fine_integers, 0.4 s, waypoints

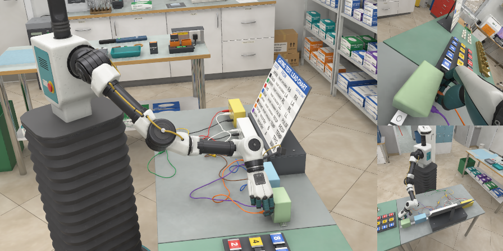R 305 -727 41, 6 -4 -100, -52 -85 0, 7, tips 14 37 124, 23 58 125, 7 58 124, -10 42 56, -22 42 51. Base. Camera -603 -1549 969, 53 72 -44, 79 -61 -6
30488,-72727,4085,29997,-8498,1039,671,1447,3653,12381,2323,5837,12519,701,5811,12440,-1007,4243,5608,-2175,4154,5064,0,0,0

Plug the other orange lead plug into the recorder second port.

30031,-72484,3894,29882,-8676,1307,1135,1469,3368,12409,2320,6118,12534,672,6076,12457,-1053,4191,5672,-2124,4113,5149,8,-8,4
